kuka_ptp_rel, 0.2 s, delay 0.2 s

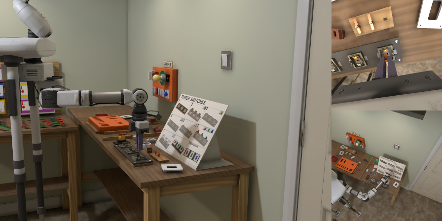R joints 80 97 -89 85 -84 92 -14, 696 -355 922, 0 0 -100, 32 -95 0, 7. Torso joints 609. Base. Camera 688 -1881 1348, 8 98 -17, 100 -8 1

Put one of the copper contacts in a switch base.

PTP_REL {A1 0.02, A2 -0.65, A3 -0.53, A4 -0.03, A5 -0.36, A6 -0.62, A7 -0.35}
GRIP(4.5)
